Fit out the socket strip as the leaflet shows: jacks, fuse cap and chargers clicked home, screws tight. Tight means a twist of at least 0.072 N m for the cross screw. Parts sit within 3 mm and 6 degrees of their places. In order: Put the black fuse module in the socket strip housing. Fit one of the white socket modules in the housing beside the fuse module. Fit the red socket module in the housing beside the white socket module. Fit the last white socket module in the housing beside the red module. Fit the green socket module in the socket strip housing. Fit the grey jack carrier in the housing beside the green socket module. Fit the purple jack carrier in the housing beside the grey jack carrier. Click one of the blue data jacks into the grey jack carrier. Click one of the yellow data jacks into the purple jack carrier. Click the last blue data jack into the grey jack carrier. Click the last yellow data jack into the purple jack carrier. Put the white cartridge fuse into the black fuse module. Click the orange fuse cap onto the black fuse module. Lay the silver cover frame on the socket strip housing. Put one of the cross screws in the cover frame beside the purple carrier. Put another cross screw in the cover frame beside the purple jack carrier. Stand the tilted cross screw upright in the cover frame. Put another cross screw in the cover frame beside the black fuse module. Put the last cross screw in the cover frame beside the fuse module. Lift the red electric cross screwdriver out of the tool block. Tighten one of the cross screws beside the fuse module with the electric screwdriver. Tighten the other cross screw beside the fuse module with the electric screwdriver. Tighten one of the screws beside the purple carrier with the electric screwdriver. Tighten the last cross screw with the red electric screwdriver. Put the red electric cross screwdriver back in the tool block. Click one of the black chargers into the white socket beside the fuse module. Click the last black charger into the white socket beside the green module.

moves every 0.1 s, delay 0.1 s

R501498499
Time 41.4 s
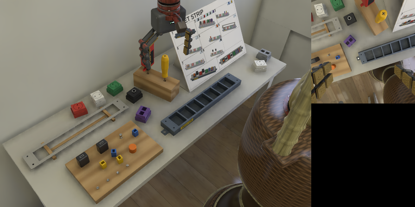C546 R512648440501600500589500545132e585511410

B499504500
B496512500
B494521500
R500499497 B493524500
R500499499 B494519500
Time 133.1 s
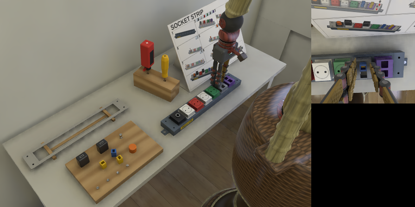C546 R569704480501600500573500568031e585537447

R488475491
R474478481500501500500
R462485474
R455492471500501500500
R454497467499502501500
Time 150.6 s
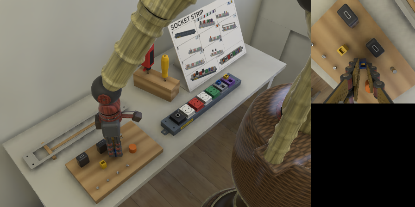C546 R469706394500600499491501600015e530551392

R517476509500504500500
R531477517500507500500
R542483524500509500500
R546489527500510499500
R547493527501510499500
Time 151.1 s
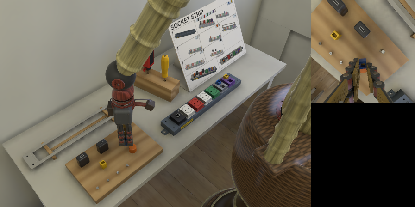C546 R483697402499600499502501600015e543539397

R547497527501510499500
R547498527501511499500
R547498528501511499500
R546498530501510499500
R546499530500510499500
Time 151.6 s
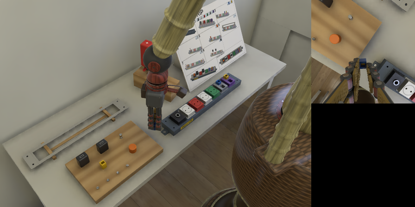C546 R508696418499600500522500598015e555533406

R546499531500511499500
R545499532501511499500
R545498533501511499500
R544498534501510499500
R543499535501510499500
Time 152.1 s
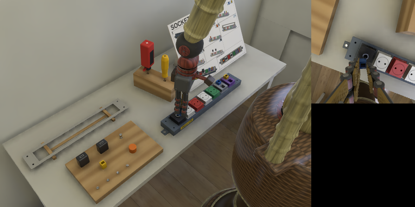C546 R531696435499600499541501591015e567530417

R542499536501511499500
R542499536501511499500
R542499537501510499500
R541499538501510499500
R541500538502511499500
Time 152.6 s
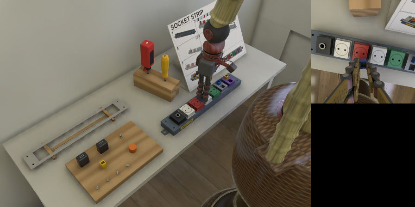C546 R553696454499600499557502582015e579529429

R540501538502510498500
R539502537501510498500
R533504531501508499500
R524507522501506499500
R515506513501504499500
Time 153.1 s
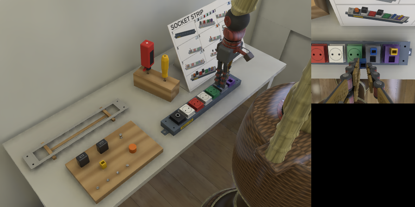C546 R571698471499600499570501571015e588531438

hold
R501499501
hold
hold
R500500500
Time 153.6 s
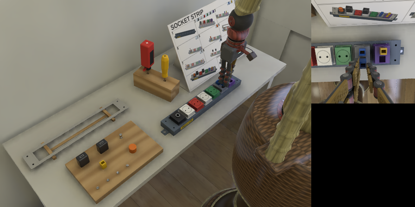C546 R575699474500600500572500569015e589532441

R500503500
R500504500
R500503500
R501502500500500500500
R501502500
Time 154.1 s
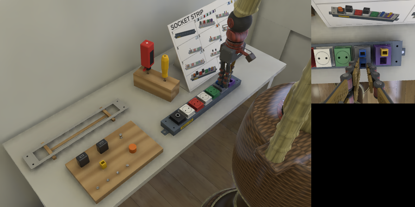C546 R574701475500600500572500569015e589534443

R501503500
R501504499
R501504499
R501504499
R501504499
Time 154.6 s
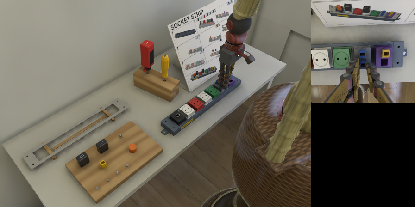C546 R574704475500600500572500569015e588536444

R501504499
R501506499
R501507499
R501508500
R501509499
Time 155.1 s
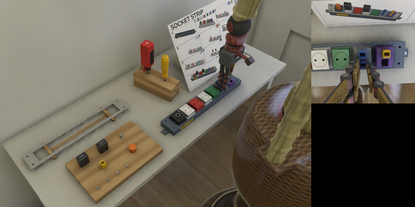C546 R574705475500600501572500569015e587537445

R501510499
hold
R501508499
R501506499
R501503499
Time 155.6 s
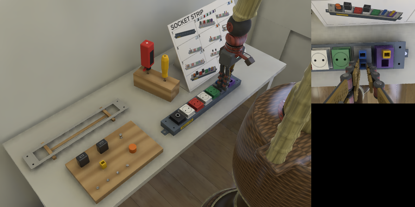C546 R574705475500600500572500569015e587537445

R501501499
R501500499
hold
hold
R501498499500500500500
hold
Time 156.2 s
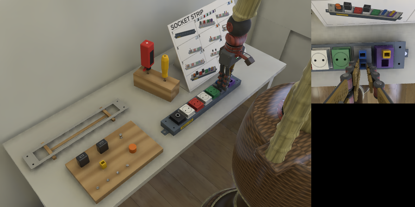C546 R574705475500600500572500569015e587537445

hold
hold
R501499500500500500515
hold
hold
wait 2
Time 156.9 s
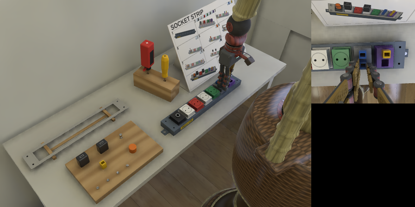C546 R574705475500600500572500569017e587537445

R501498499
R501498499
hold
R501496499
R500486500
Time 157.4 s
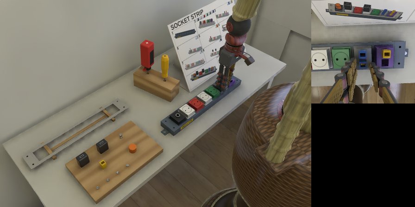C546 R574705475500600500572500569030e587537445

R496476499
R485474495
R472478491
R463488485
R459496479
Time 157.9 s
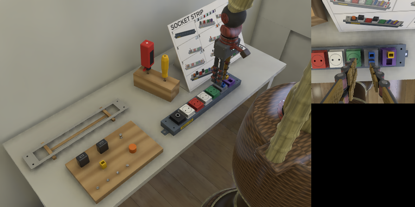C546 R563694471501600501572499569030e584529435

R457500472
R457499468499500501500
R459499465
R460499464
R460499463
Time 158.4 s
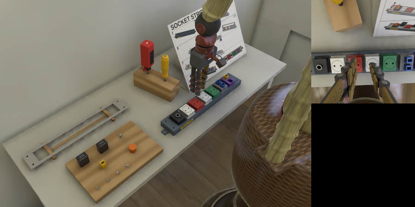C546 R541694454501600501572498569030e571530426

R460499463
R461499463
R461499463
R461499463
R462499462
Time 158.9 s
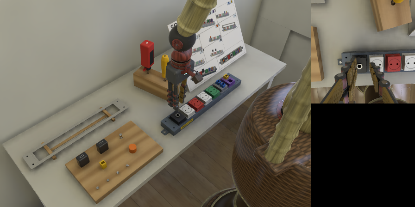C546 R521694437501600501572498569030e562531416

R461499463
R461499463
R461499462
R461499462
R461499463
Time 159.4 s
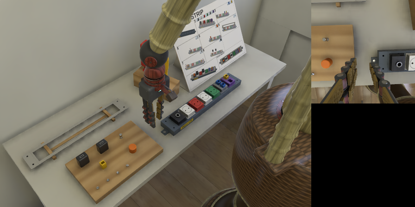C546 R498694415501600501572498569030e549535402

R462499463498501501500
R461499463
R461499463
R462500463
R462501463
